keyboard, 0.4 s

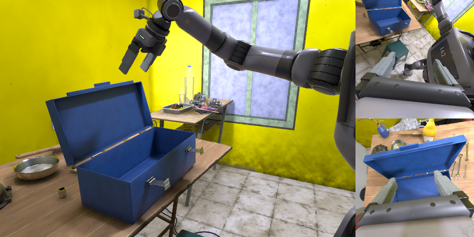R -133 31 762, -54 79 29, 46 -1 89, 94. L 171 -46 160, 0 53 85, 94 -29 17, 94. Camera 1170, 0 25 97, 100 0 0

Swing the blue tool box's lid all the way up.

R> d24 s12 i1 j1
